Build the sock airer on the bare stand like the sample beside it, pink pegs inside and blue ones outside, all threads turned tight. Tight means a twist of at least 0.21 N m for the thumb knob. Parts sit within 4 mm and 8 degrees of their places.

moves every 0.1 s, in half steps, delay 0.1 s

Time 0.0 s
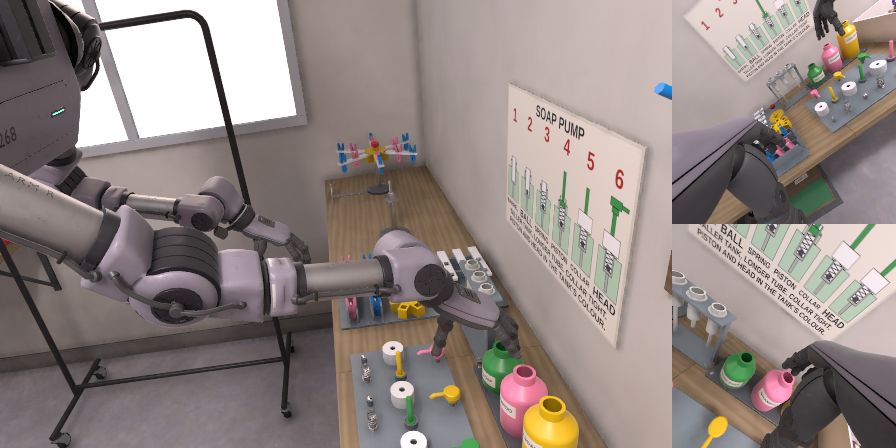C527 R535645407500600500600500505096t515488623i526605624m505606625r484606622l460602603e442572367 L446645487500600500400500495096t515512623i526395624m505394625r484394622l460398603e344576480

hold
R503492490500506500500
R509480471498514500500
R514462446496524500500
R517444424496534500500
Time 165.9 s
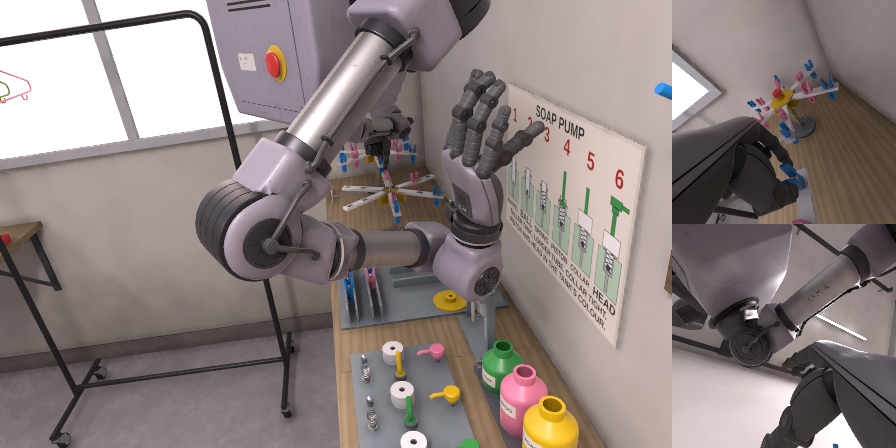C527 R544543392565425513433435465096t515488623i526605624m505606625r484606622l460602603e466559365 L521642634500600500526500403010t515471624i522438626m505455563r488457556l472460551e486575542

L500512500
L500512500
L500512500
L500512500
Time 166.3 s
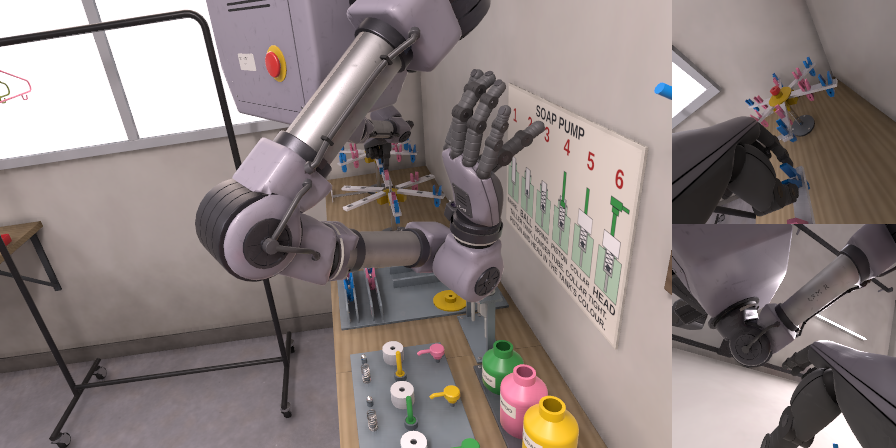C527 R544543392565425513433435465096t515488623i526605624m505606625r484606622l460602603e466559365 L521644634500600500526500403010t515471624i522438626m505455563r488457556l472460551e487574542

L500512500
hold
hold
hold
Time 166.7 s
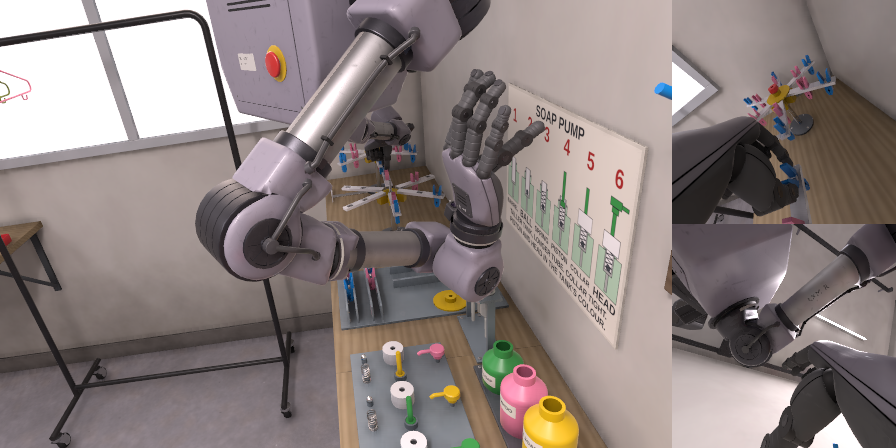C527 R544543392565425513433435465096t515488623i526605624m505606625r484606622l460602603e466559365 L521646634500600500526500403010t515471624i522438626m505455563r488457556l472460551e488573543

hold
Lt501493498i499507498
L498498500t500501500i500501500
Li500499500
hold
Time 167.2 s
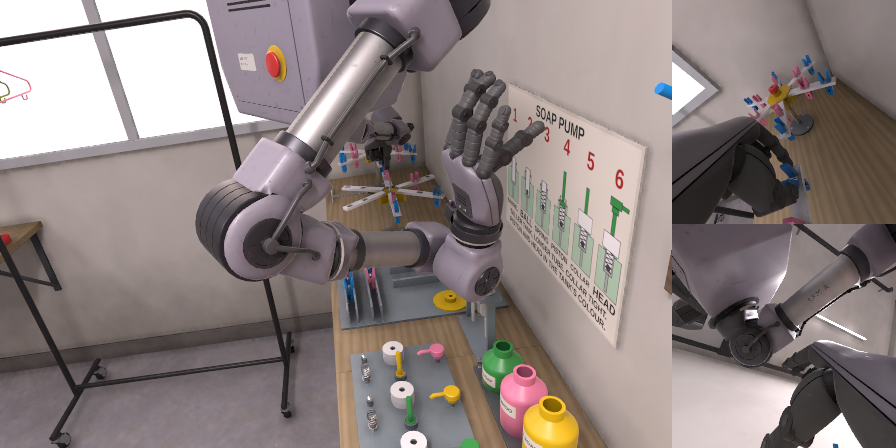C527 R544543392565425513433435465096t515488623i526605624m505606625r484606622l460602603e466559365 L520646634500600500526500403012t514473624i522437626m505455563r488457556l472460551e487574542

L502498500t501500500i500499500
L502494500t500501500i500499500
L500480500t500505500i500495500m500500501
L497464494500502500500t500508500i501491499m500501505r500502505l500501504
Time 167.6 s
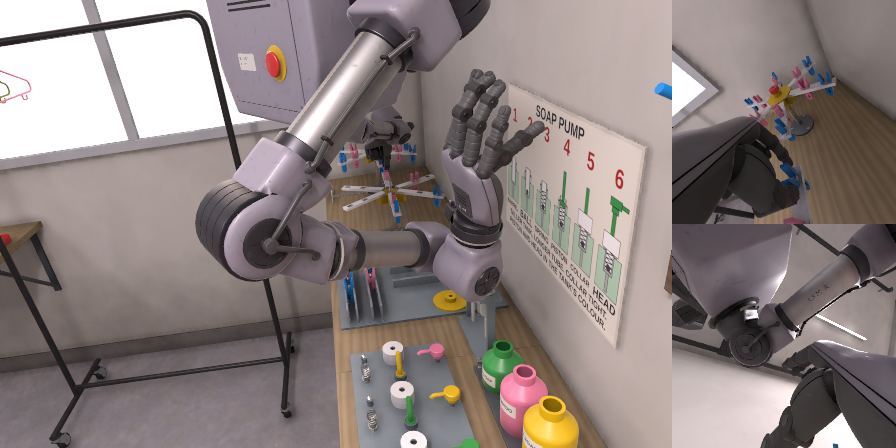C527 R544543392565425513433435465096t515488623i526605624m505606625r484606622l460602603e466559365 L521644634500600500526500403015t514475624i522435626m505455563r488457556l472460551e487574542

L489456473500512500500t500510500i501489499m500501506r500501505l501503505
L478460446500524500500i501491500m500500506r500500506l501502506
L467468423500534500500t500503500m500500506r500501506l500501505
L464476414500540500500m500501505
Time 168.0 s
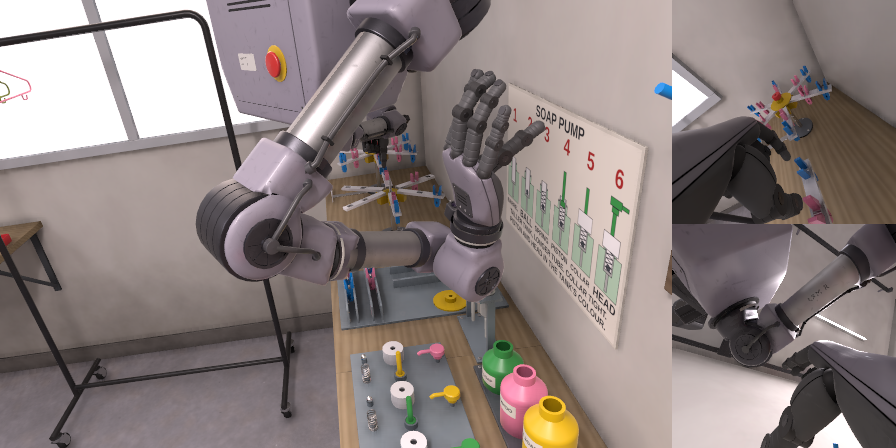C527 R544543392565425513433435465096t515488623i526605624m505606625r484606622l460602603e466559365 L517635625500600501512501401029t514484624i523424626m505456570r489459563l473462557e471584534

L463486408498542500500m500501504r500501503l500500502
L463494408498542500500l500500501
L463498408498540500500
L461502408498540500500
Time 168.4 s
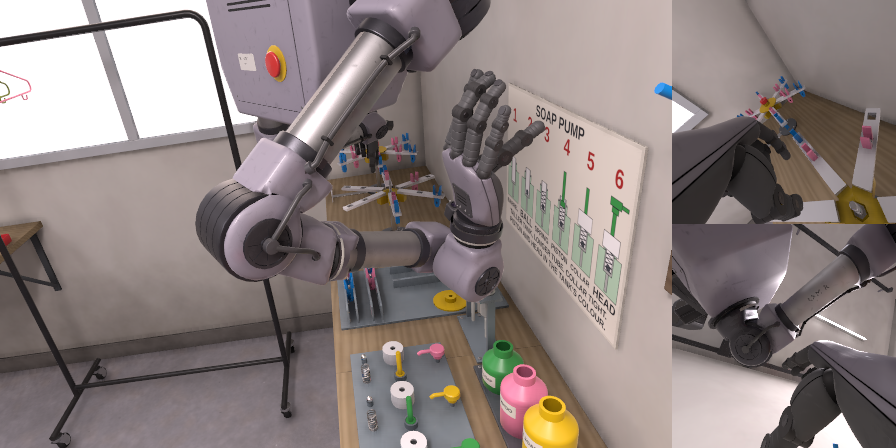C527 R544543392565425513433435465096t515488623i526605624m505606625r484606622l460602603e466559365 L509633606500600501482501402029t514484624i523423626m505457574r489460566l473462559e448589522

L461502406498540500500
L461502408498542500500
L463502410498540500500
L463506410498540498500
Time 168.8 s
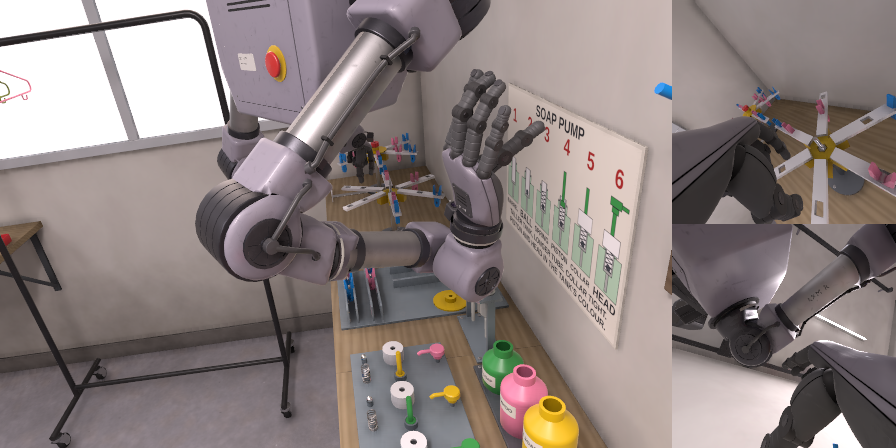C527 R544543392565425513433435465096t515488623i526605624m505606625r484606622l460602603e466559365 L501633587499600500455500411029t514484624i523423626m505457574r489460566l473462559e427587513

L463520410498542498500
L464534418500542500500
L467546419500542500500
L467554421498540500500
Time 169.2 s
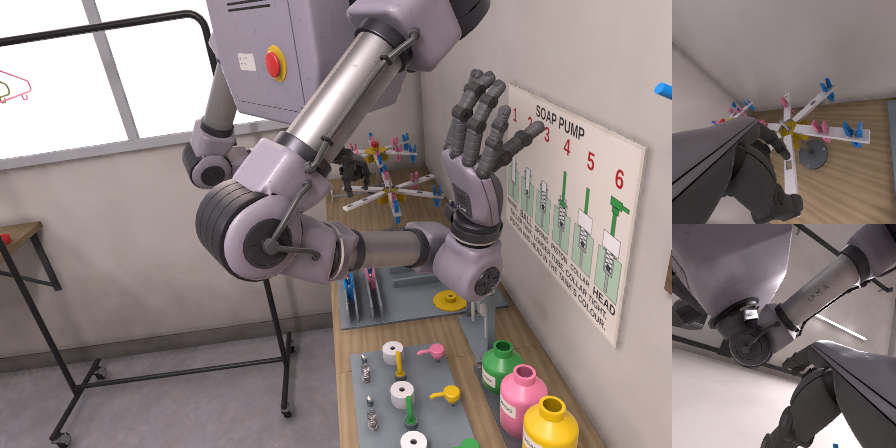C527 R544543392565425513433435465096t515488623i526605624m505606625r484606622l460602603e466559365 L494639569499600501431500428029t514484624i523423626m505457574r489460566l473462559e412581503

L469558423498540498500
L469556425498540498500
L467556423500540500500
L467556423500540500500
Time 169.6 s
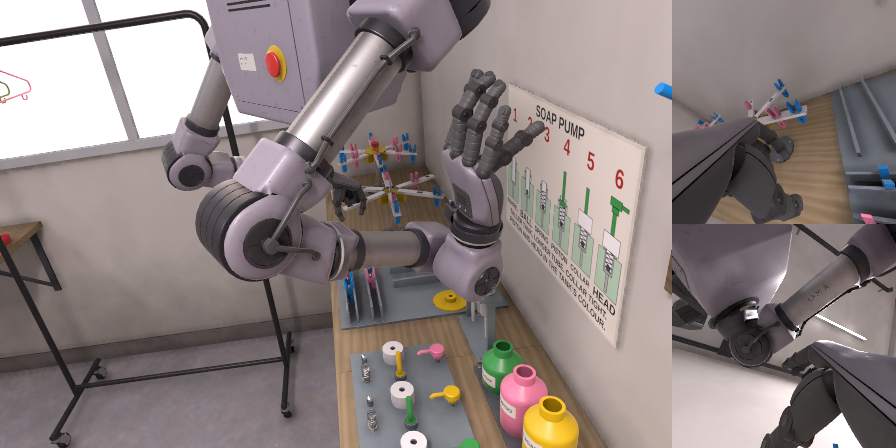C527 R544543392565425513433435465096t515488623i526605624m505606625r484606622l460602603e466559365 L487651553500600501413500451029t514484624i523423626m505457574r489460566l473462559e406577494

L469556427498538500500
L475554436498534500500
L481554456500524500500
L492550479
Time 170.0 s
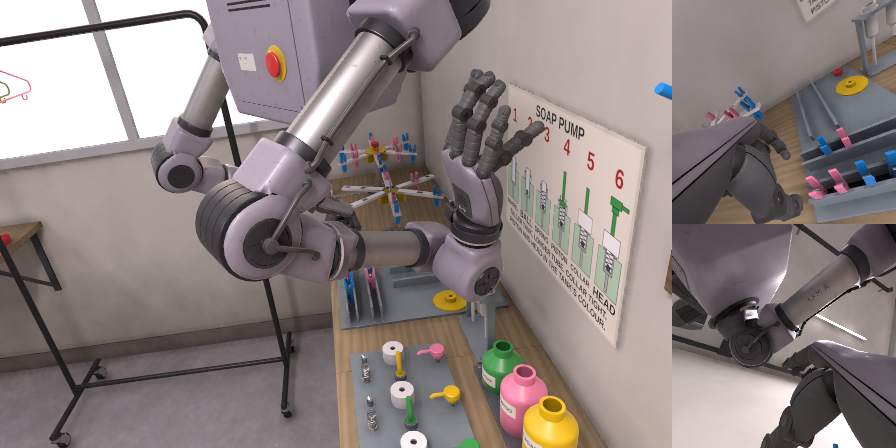C527 R544543392565425513433435465096t515488623i526605624m505606625r484606622l460602603e466559365 L482663540500600501404500472029t514484624i523423626m505457574r489460566l473462559e405576487

L500532496
L500516502
hold
hold
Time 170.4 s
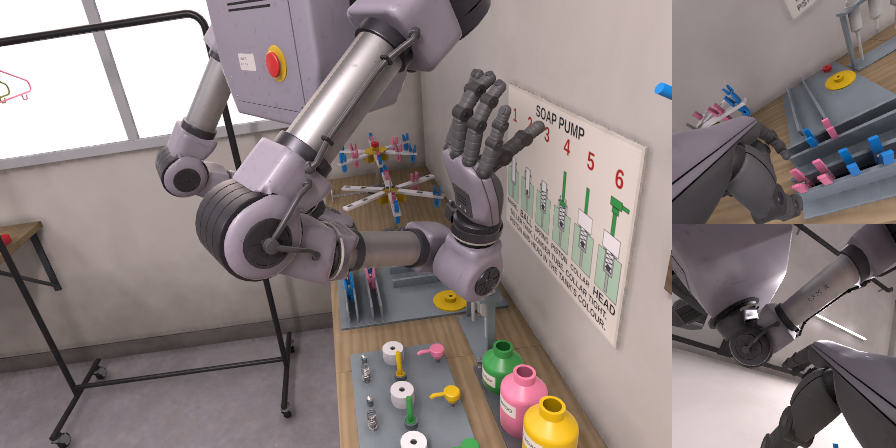C527 R544543392565425513433435465096t515488623i526605624m505606625r484606622l460602603e466559365 L482667540500600501404500473029t514484624i523423626m505457574r489460566l473462559e407578487

hold
L500518500500502500500t501499500i500502500
L500534502t501495500i500506500
L500534500t500492500i499509500
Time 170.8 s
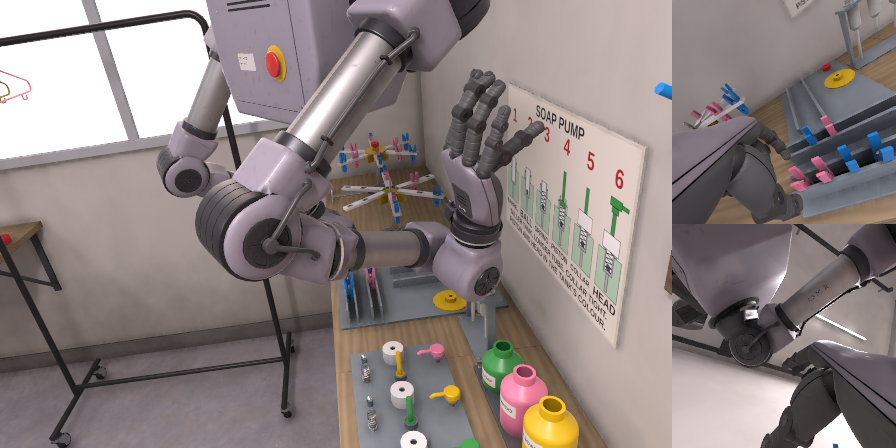C527 R544543392565425513433435465096t515488623i526605624m505606625r484606622l460602603e466559365 L482671540500600501403500474024t515481624i523427626m505457574r489460566l473462559e409579487

L500522500t500489500i499510500
L498512500t500489500i499511500
Lt500491500i499506500
L500500500t500497500i500505500
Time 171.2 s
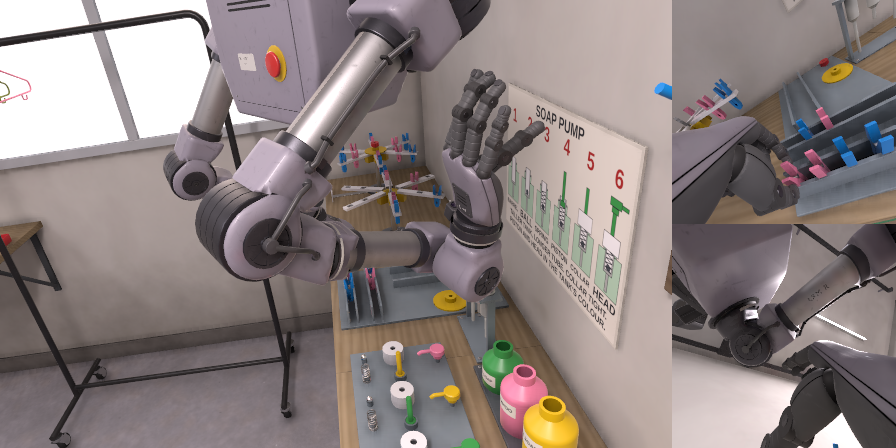C527 R544543392565425513433435465096t515488623i526605624m505606625r484606622l460602603e466559365 L482674540500600501403500474010t515471625i522436626m505457574r489460566l473462559e411580487

Lt500498499i499506498
Lt501493497i499511496m500500498r500500498l500500499
Lt502488496i499514495m500500497r500500497l500500497
Lm500500497
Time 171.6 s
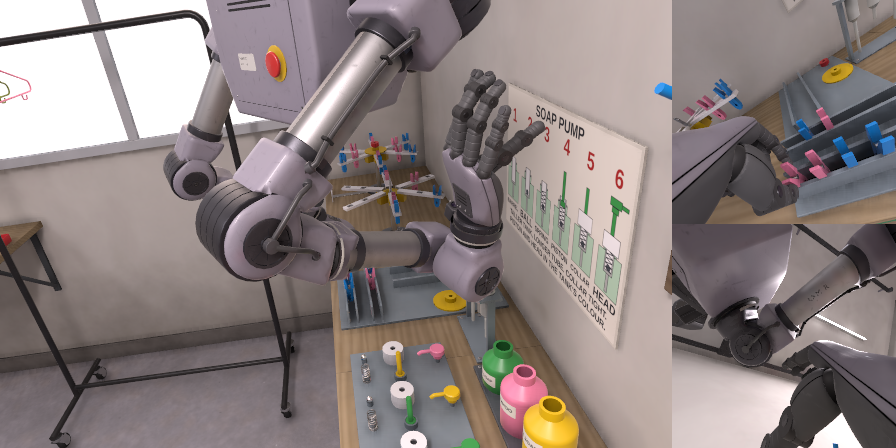C527 R544543392565425513433435465096t515488623i526605624m505606625r484606622l460602603e466559365 L482674540500600501403500474009t514471624i522438626m505457572r489460564l473462558e411580487

Lt502487497i499513496m500500497r500500497
Lm500500497r500500497l500500498
Lm500500497l500500498
L500496500m500500497r500500497l500500498
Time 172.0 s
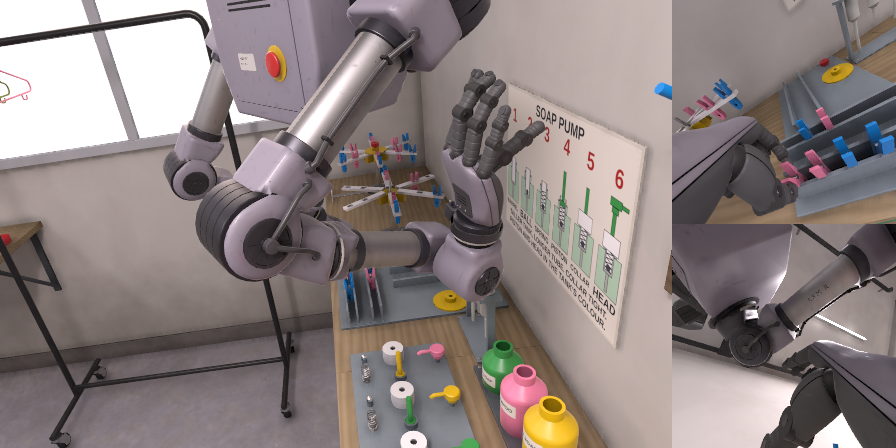C527 R544543392565425513433435465096t515488623i526605624m505606625r484606622l460602603e466559365 L482674540500600501404500474009t514471624i522437626m505457568r489460560l473462555e411580487

L500480500i499514495m500500497l500499498
L500462500
L498448500m500500497r500499498l500499498
L500440502498502500500
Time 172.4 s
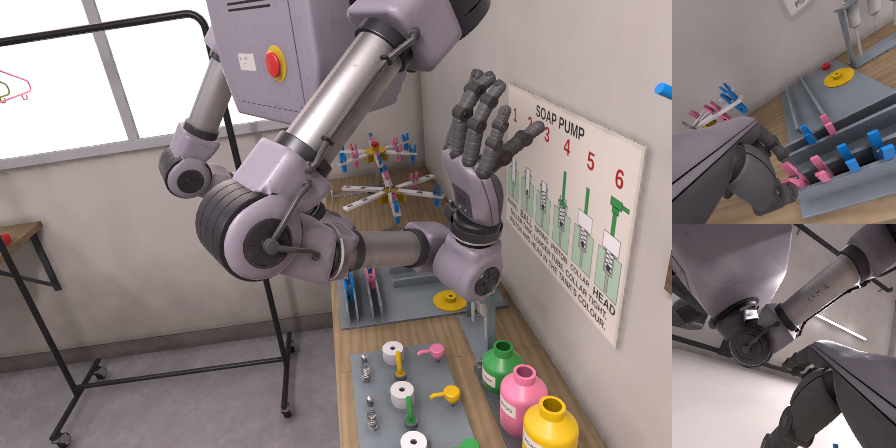C527 R544543392565425513433435465096t515488623i526605624m505606625r484606622l460602603e466559365 L482667540500600501403500474009t514471624i522438626m505457565r488459558l473461553e407578487

L511428509498504500500
L524418519500506500500m500499499r500499499l500499499
L546424533500512500500
L564434547500516500500
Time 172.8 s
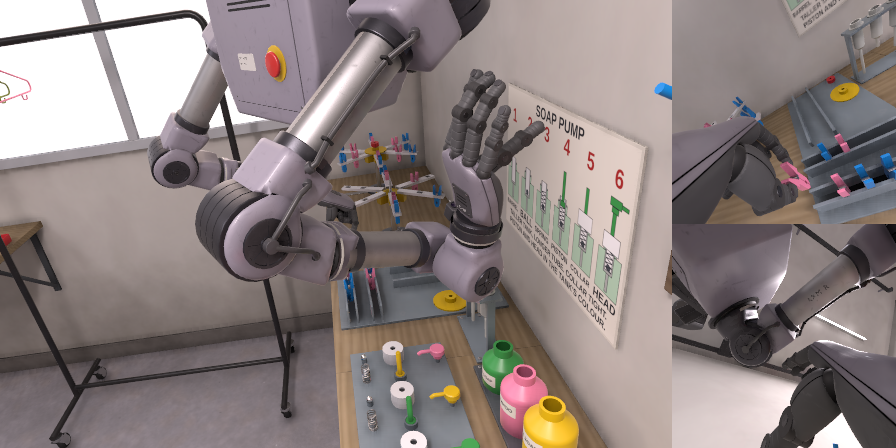C527 R544543392565425513433435465096t515488623i526605624m505606625r484606622l460602603e466559365 L488650545500600500402500480009t514471624i522438626m505456563r488458556l472460551e402574495

L577438560500520500500
L579438559500520500500
L577438560500520500500
L575440558500520500500
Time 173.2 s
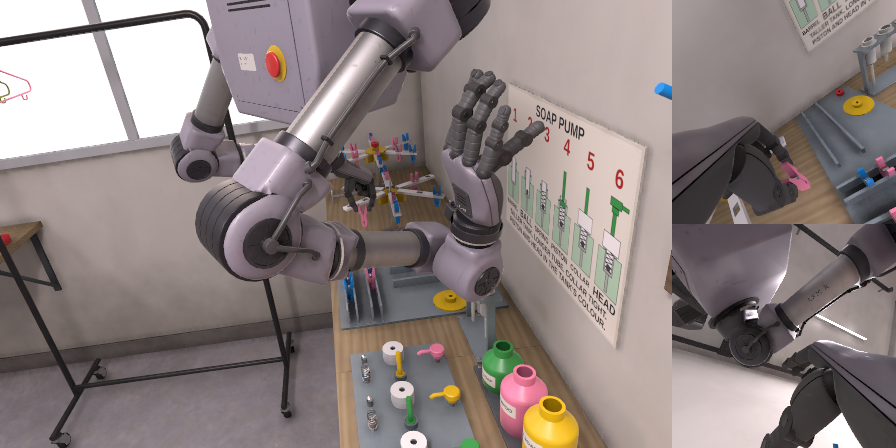C527 R544543392565425513433435465096t515488623i526605624m505606625r484606622l460602603e466559365 L502638555500600500400500492009t514471624i522438626m505456563r488458556l472460551e412579511

L575442558500520500500
L575442556498518500500
L579448557500518500500
L582458563500520500500
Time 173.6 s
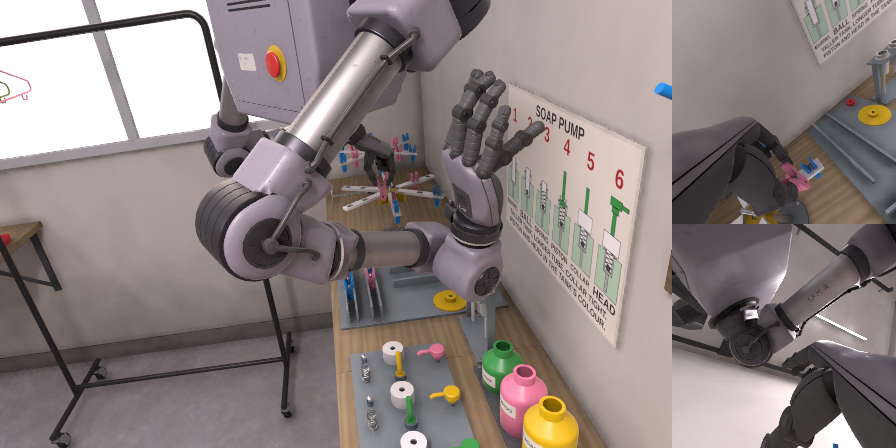C527 R544543392565425513433435465096t515488623i526605624m505606625r484606622l460602603e466559365 L518627567499600500400499506009t514471624i522438626m505456563r488458556l472460551e429583524

L586480567500520500500
L586498567500518500500t504487497m500499499r500499499l500499499
L584518561500518500500
L575530556502518500500
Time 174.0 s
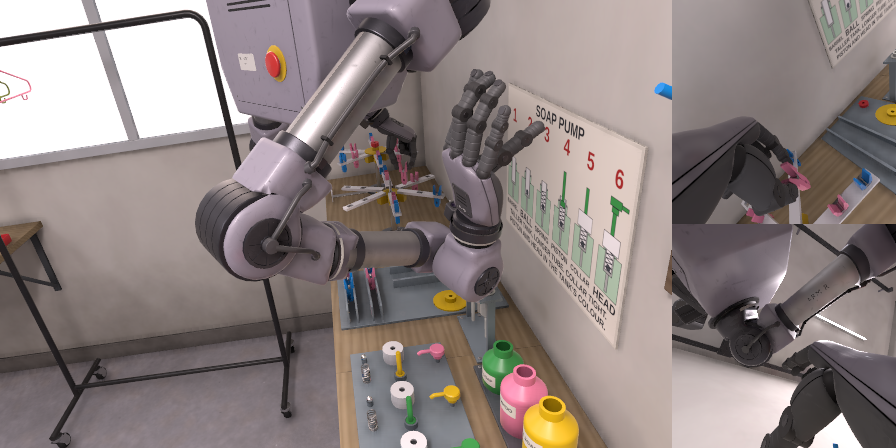C527 R544543392565425513433435465096t515488623i526605624m505606625r484606622l460602603e466559365 L536625581499600499402500520010t515471624i522438626m505455562r488457556l472460551e456586532

L549538537502512502500
L522538518
L504528504
L500514500
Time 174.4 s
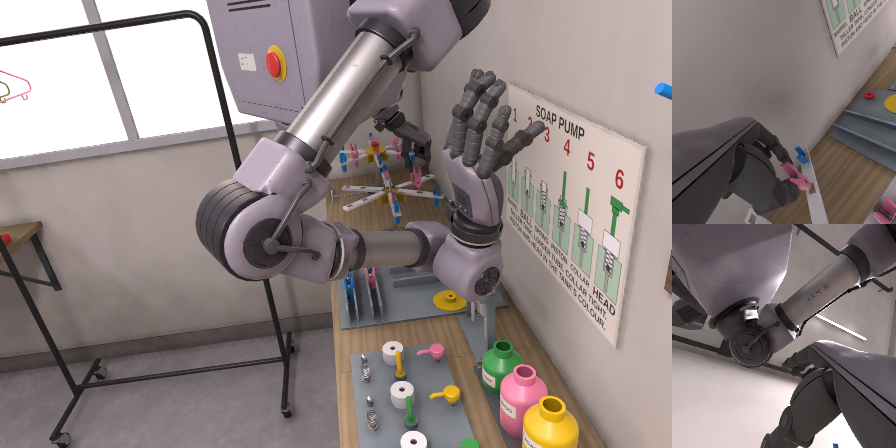C527 R544543392565425513433435465096t515488623i526605624m505606625r484606622l460602603e466559365 L543632586499600500403499526010t515471624i522438626m505455562r488457555l472459550e468584534

hold
hold
hold
L500502500
L500508500500502500500
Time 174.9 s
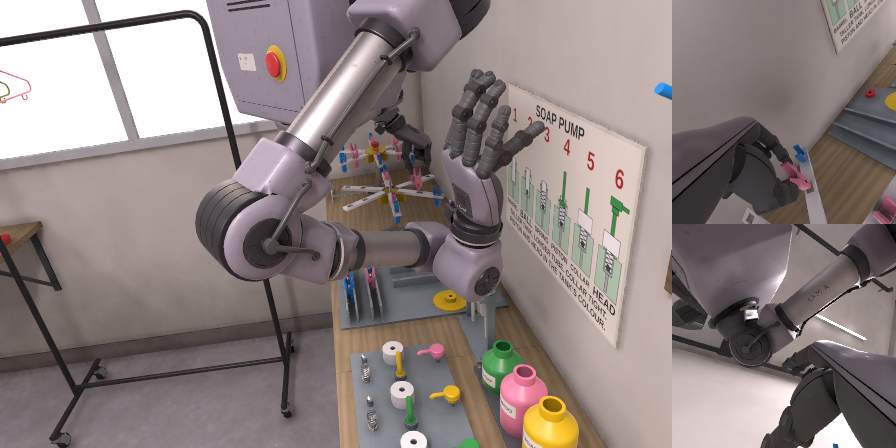C527 R544543392565425513433435465096t515488623i526605624m505606625r484606622l460602603e466559365 L543633586499600500403499526010t515471624i522438626m505455562r488457555l472459550e468584534

L502512500
L502512500502502502500
L502512500
L500512498
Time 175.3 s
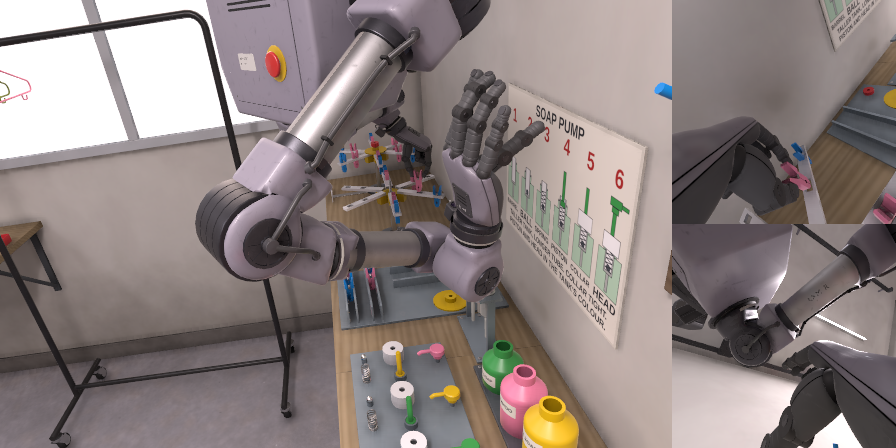C527 R544543392565425513433435465096t515488623i526605624m505606625r484606622l460602603e466559365 L543636586498600501404498527010t515471624i522438626m505455562r488457555l472459550e469585533

L500510500
L498512500
L500512500
L500512500
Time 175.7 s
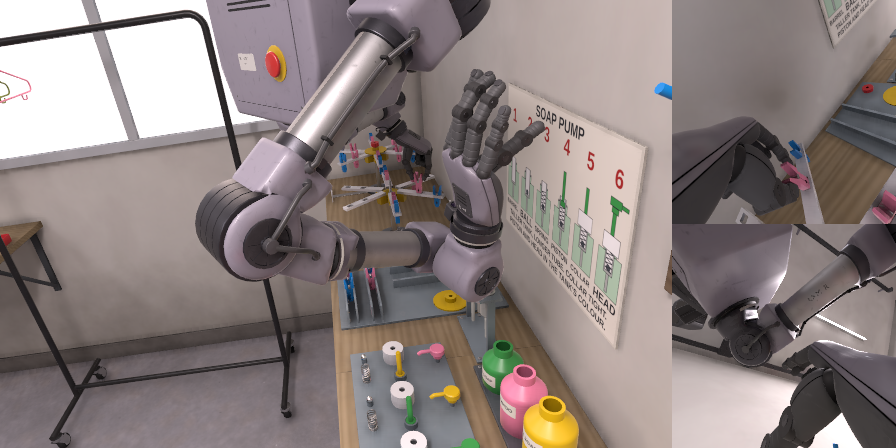C527 R544543392565425513433435465096t515488623i526605624m505606625r484606622l460602603e466559365 L543638586498600501404498527010t515471624i522438626m505455562r488457555l472459550e470585533

L500512500
L500512500t502487496i499513496
L500512500
L500512500
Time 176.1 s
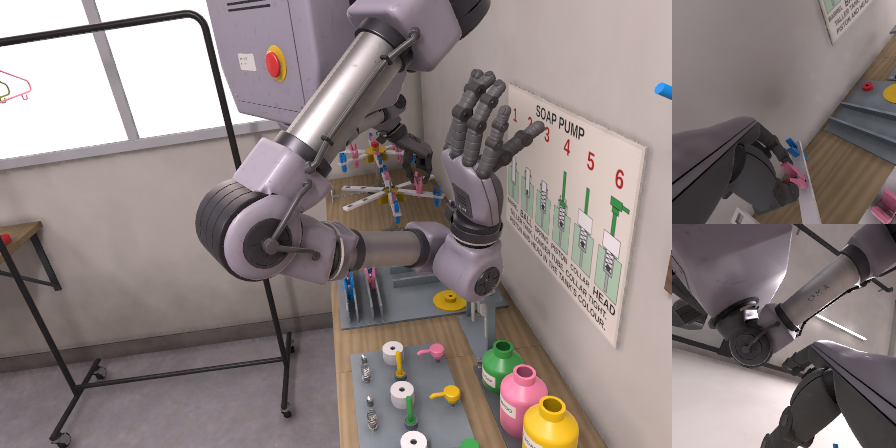C527 R544543392565425513433435465096t515488623i526605624m505606625r484606622l460602603e466559365 L543641586498600501404498527010t515471624i522438626m505455562r488457555l472459550e470585533

L500512500
L498512500
L498512500
L500512500
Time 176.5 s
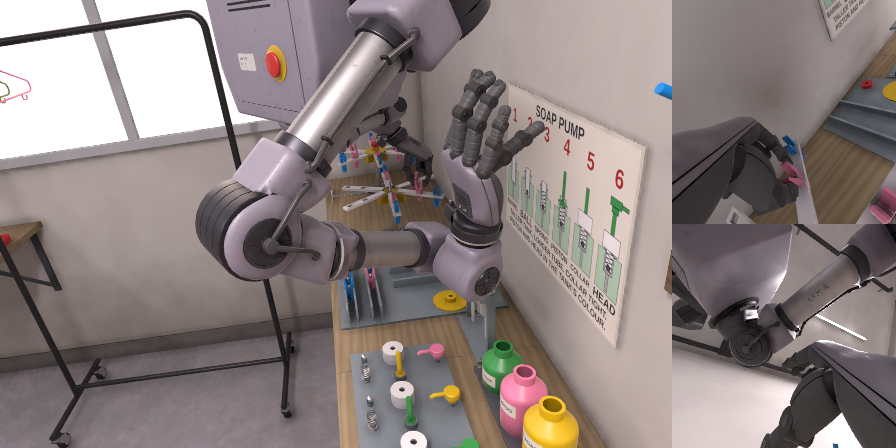C527 R544543392565425513433435465096t515488623i526605624m505606625r484606622l460602603e466559365 L543643586498600501404498527010t515471624i522438626m505455562r488457555l472459550e471585532

L500512500
L500512500
L500510500
L500508500
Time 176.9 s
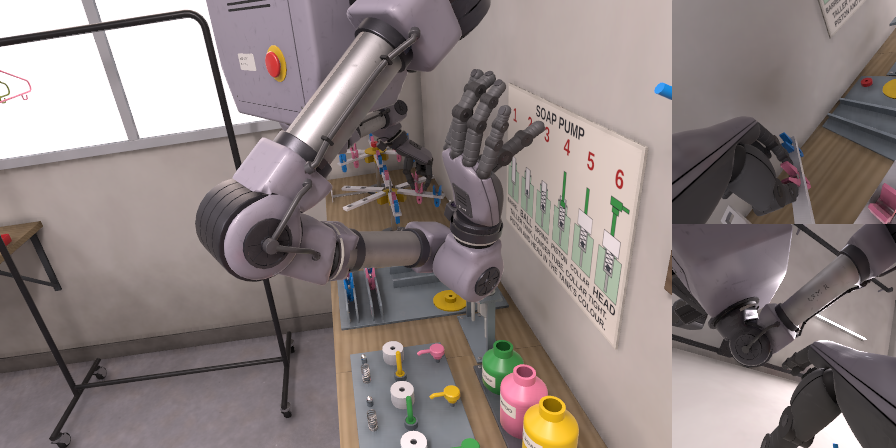C527 R544543392565425513433435465096t515488623i526605624m505606625r484606622l460602603e466559365 L543645585498600501404498527010t515471624i522438626m505455562r488457555l472459550e472585532

hold
hold
L500498500t502490497i499511496
Lt501496499i500504499
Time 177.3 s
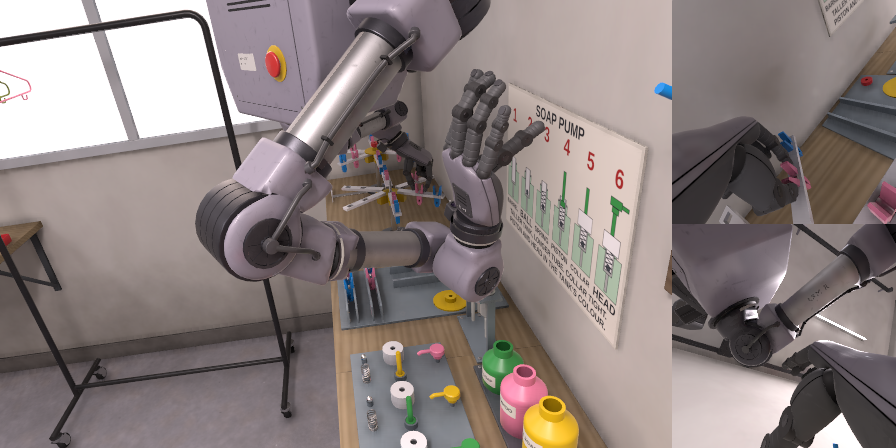C527 R544543392565425513433435465096t515488623i526605624m505606625r484606622l460602603e466559365 L543646586498600501404498527010t515471624i522438626m505455562r488457555l472459550e472585532

Lt500501500i500499500
hold
L500498500i500499500
L500494500t500501500
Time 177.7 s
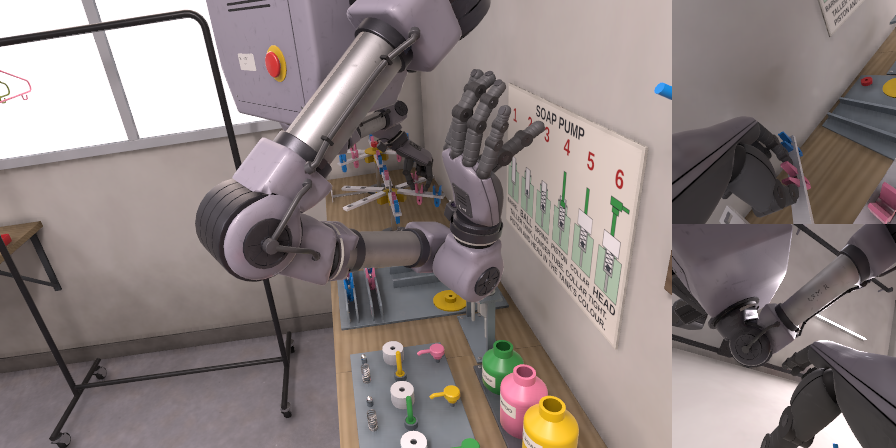C527 R544543392565425513433435465096t515488623i526605624m505606625r484606622l460602603e466559365 L543645586498600501404498527012t514472624i522435626m505455562r488457555l472459550e472585532

L500486500t500503500i500498500
L500474500t500505500i500494499m500501503r500501503l500501502
L500460500i500496499m500502507r500501505l501502505
L498454500t500501500m500502507r500501505l501502506
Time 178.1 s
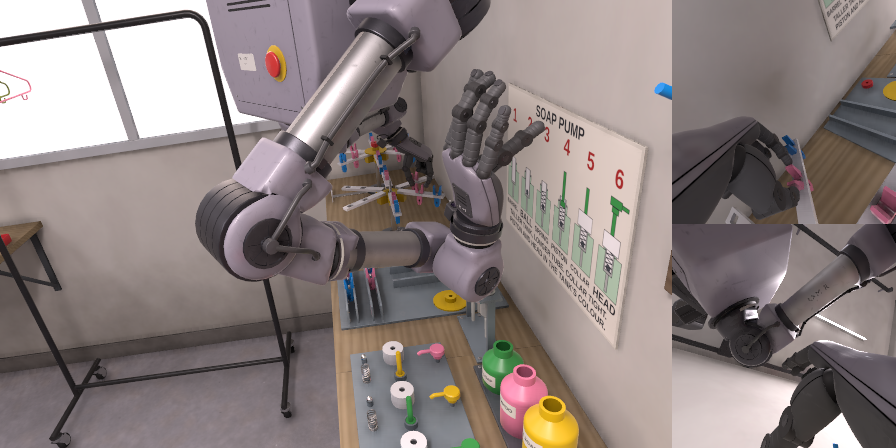C527 R544543392565425513433435465096t515488623i526605624m505606625r484606622l460602603e466559365 L543640585498600502404498527018t514476624i522431625m505456565r488458558l472461552e470585533

L498462502m500501507r500501505l501502506
L500474500m500500505r500501505
L502488500r500501504l500500503
Lm500500502r500501503
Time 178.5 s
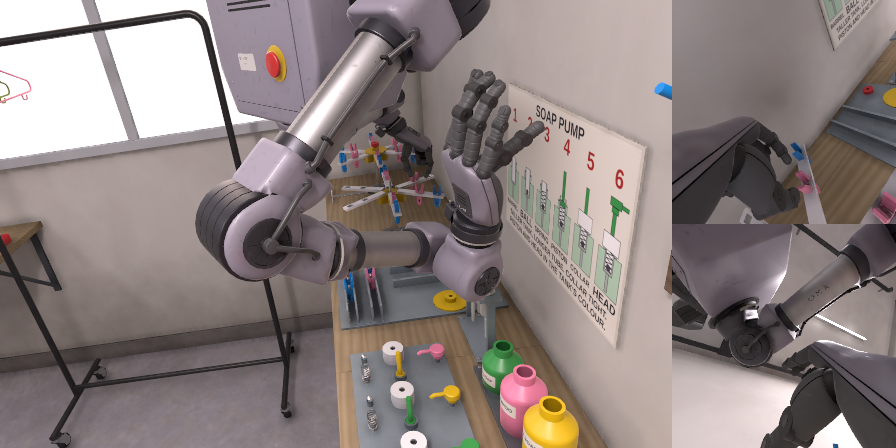C527 R544543392565425513433435465096t515488623i526605624m505606625r484606622l460602603e466559365 L543635586498600502404498527017t514476624i522431625m505457573r489459564l473462559e469585533

Ll500500501
L500500500m500500501
L498500498t500503500i500497500
L488500485500496500500t501506500i501494500
L474500469500492500500t501507500i501493500
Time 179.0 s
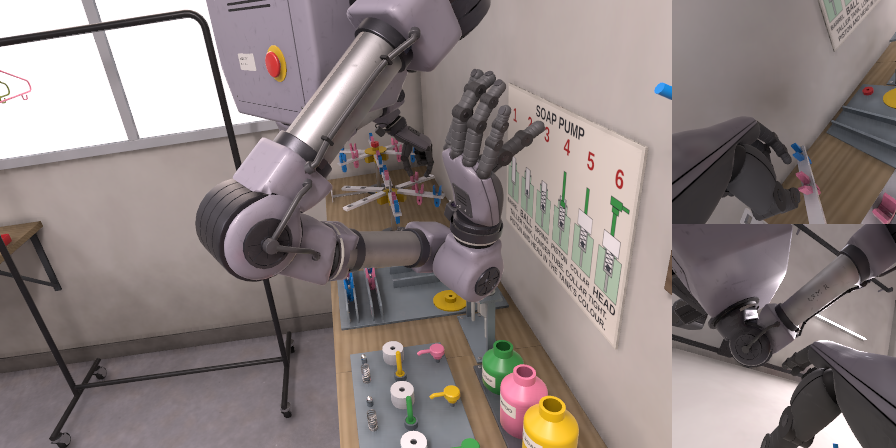C527 R544543392565425513433435465096t515488623i526605624m505606625r484606622l460602603e466559365 L542634585498600501403498526021t515478624i523428625m505457574r489460566l473462560e467585533

L456502447500488500500
L444502434500484498500t500503500
L435500423498482498500
L432500417498480498500
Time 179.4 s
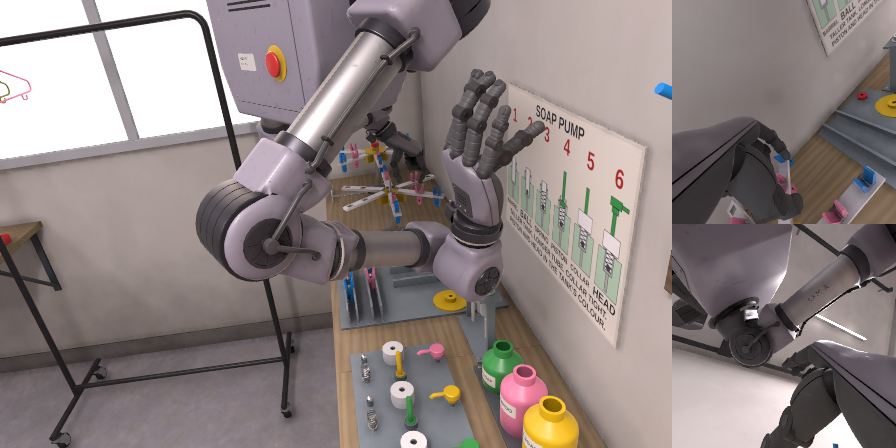C527 R544543392565425513433435465096t515488623i526605624m505606625r484606622l460602603e466559365 L531634572498600501401498516028t515483624i523424625m505457574r489460566l473462560e450590522

L430502415498480500500
L432506415498480500500
L432520417500478498500
L435538421500478498500
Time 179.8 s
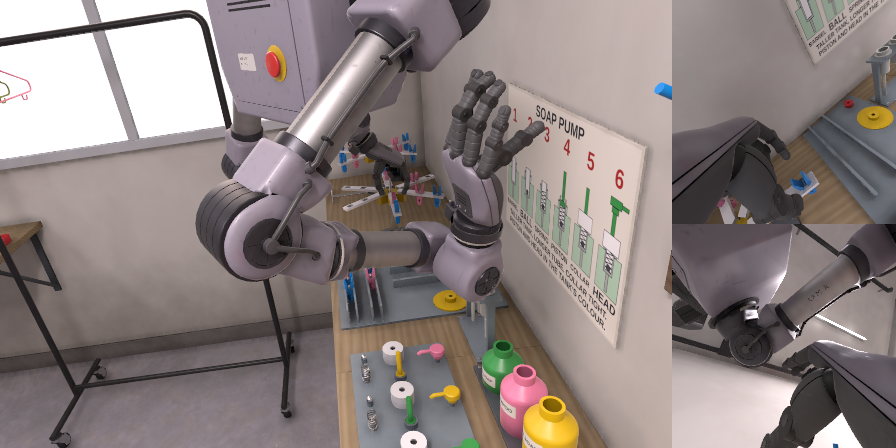C527 R544543392565425513433435465096t515488623i526605624m505606625r484606622l460602603e466559365 L517636554499600501400499500029t515484624i523424625m505457574r489460566l473462560e430589506

L444556430498480500500
L449566437498480500500
L449572437500480500500
L447574438500480498500
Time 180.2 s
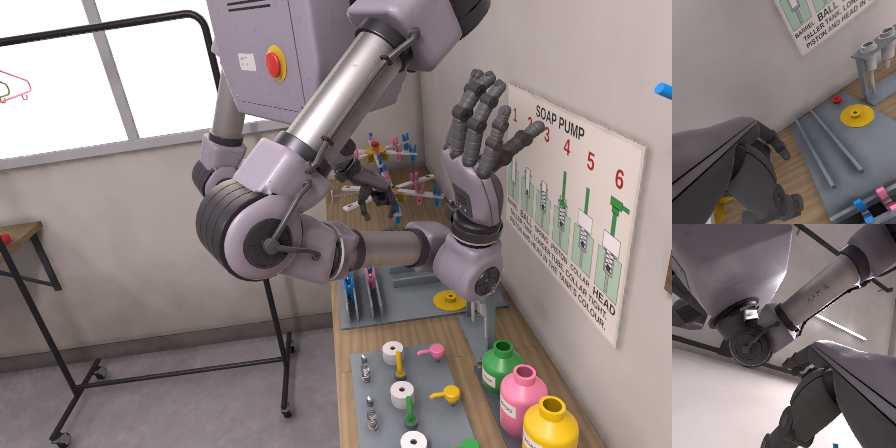C527 R544543392565425513433435465096t515488623i526605624m505606625r484606622l460602603e466559365 L505649541499600500401499485029t515484624i523424625m505457574r489460566l473462560e422587487

L453574443500482498500
L462568454500484500500
L479558472
L491546489502496500500
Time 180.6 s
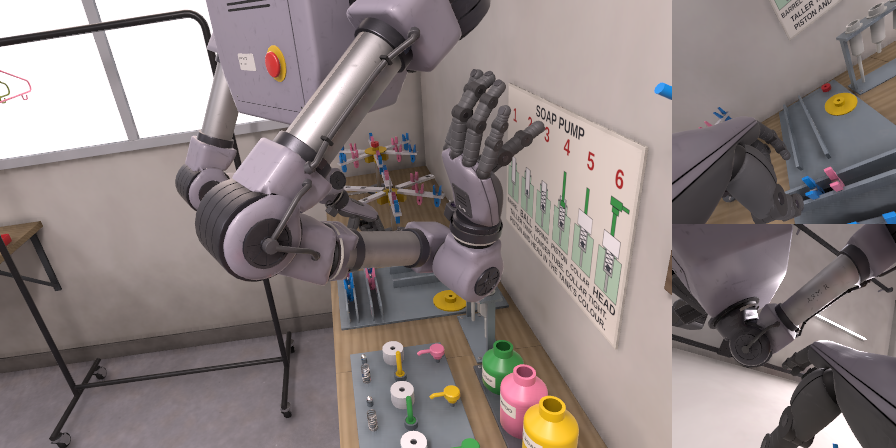C527 R544543391565425513433435465096t515488623i526605624m505606625r484606622l460602603e466559365 L497663531500600499403500475029t515484624i523424625m505457574r489460566l473462560e420584474

L498528500
L500512500500500500500
hold
hold
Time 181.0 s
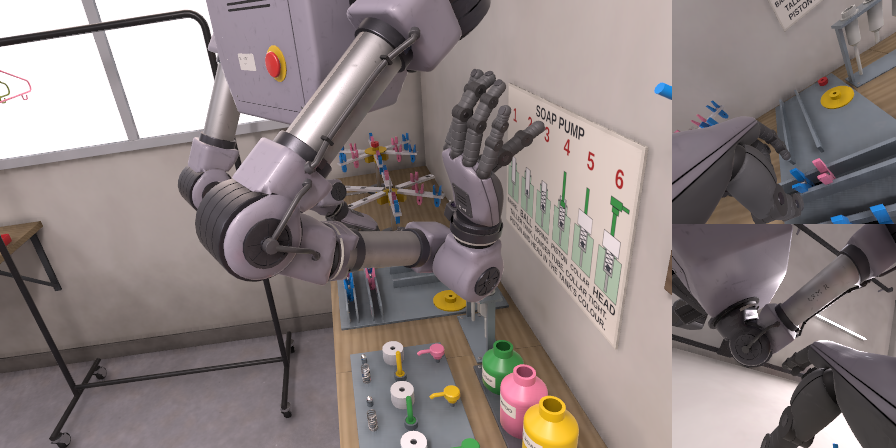C527 R544543392565425513433435465096t515488623i526605624m505606625r484606622l460602603e466559365 L497667531500600500403500474029t515484624i523424625m505457574r489460566l473462560e422585474

hold
L500518500t500498500i500501500
L502534502t500494500i500504500
L502534502t500491500i499508500
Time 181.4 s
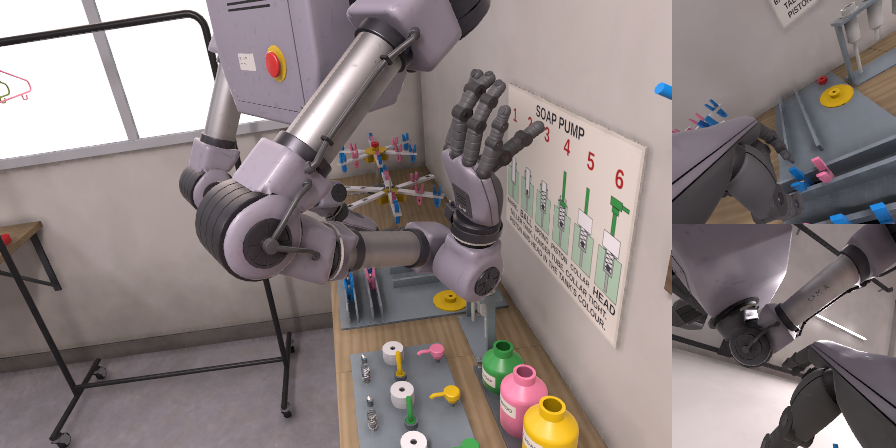C527 R544543392565425513433435465096t515488623i526605624m505606625r484606622l460602603e466559365 L497670531500600500403500474026t515482624i523425625m505457574r489460566l473462560e423586475

L502522500t500489500i499510500
L498512500t500490500i499511500
L500504500t500501500i500501500
Lt500496499i500505499m500500499r500500499l500500499
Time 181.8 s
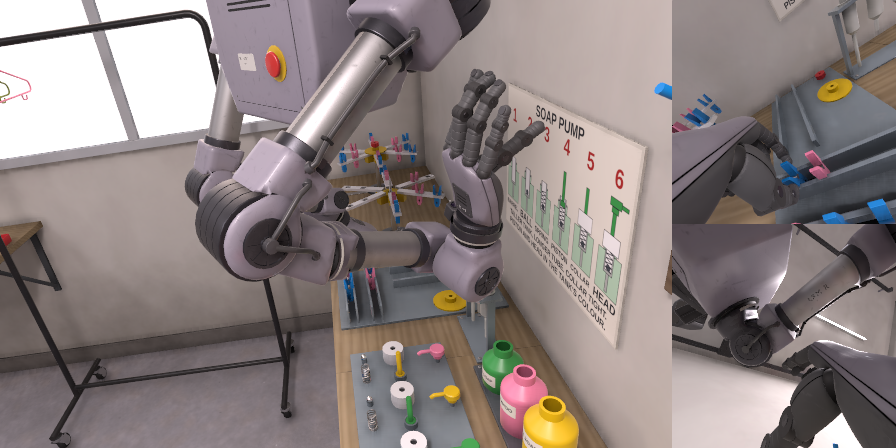C527 R544543392565425513433435465096t515488623i526605624m505606625r484606622l460602603e466559365 L497673531500600500403500474011t515472624i522435626m505457574r489460566l473462560e424586476

Lt501491497i500508497m500500497r500500497l500500497
Lt501487497i499513497
Li499511497m500500497r500500497
Lm500500497r500500497l500500498
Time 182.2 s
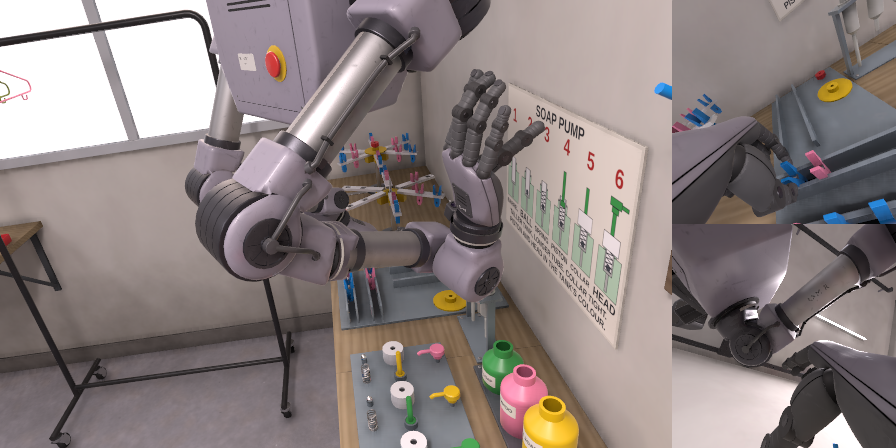C527 R544543392565425513433435465096t515488623i526605624m505606625r484606622l460602603e466559365 L497673531500600500403500474009t514470624i522437625m505457571r489460562l473462557e424586476

Lm500500497l500500498
Lm500500497r500500497l500500498
Lm500500497r500499497l500500498
L500496500
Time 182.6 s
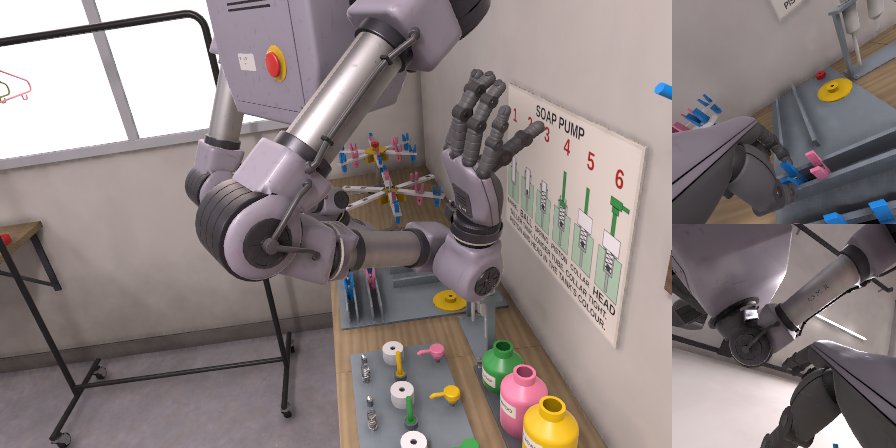C527 R544543392565425513433435465096t515488623i526605624m505606625r484606622l460602603e466559365 L497673531500600500403500474009t514470624i522437625m505457567r489460559l473462554e424586476

L500480500m500500497r500499498l500499498
L500462500
L500446500
L498436502t503489497i499511496m500499498r500499499l500499499
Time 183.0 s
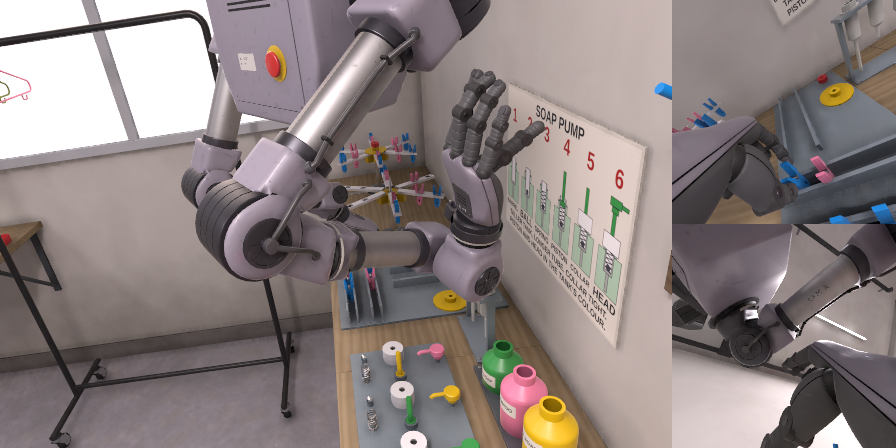C527 R544543392565425513433435465096t515488623i526605624m505606625r484606622l460602603e466559365 L497665531500600500403500474009t514470624i522437625m505457564r488459557l473461552e422585474

L496426517500494500500
L492418537500488500500
L489424566500478500500m500499499r500499499l500499499
L484438586500472500500
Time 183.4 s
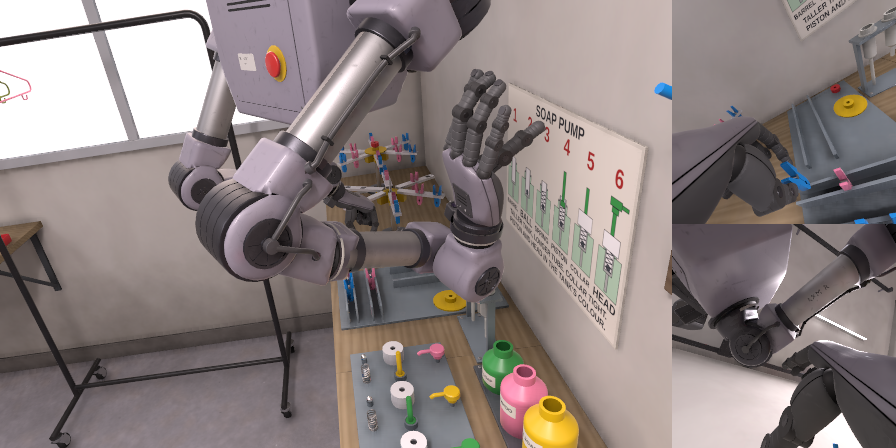C527 R544543392565425513433435465096t515488623i526605624m505606625r484606622l460602603e466559365 L496651538500600500406500466009t515470624i522437625m505455563r488457556l472461552e414582480

L483446597500468498500
L481446601500466498500
L481446601500464498500
L481446601500464500500
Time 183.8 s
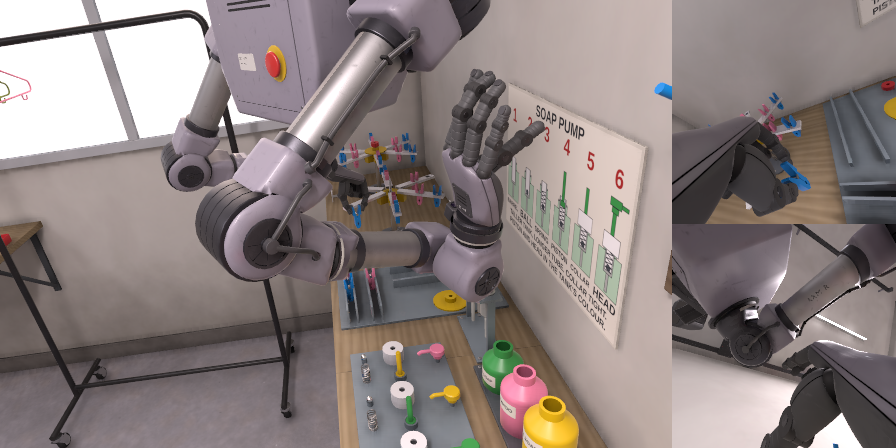C527 R544543392565425513433435465096t515488623i526605624m505606625r484606622l460602603e466559365 L492639559501600500417501445010t515470624i522437625m505455562r488457555l472460551e405576501

L483448595500468500500
L486456586500470500500
L489482562502478500500
L494508537502486500500
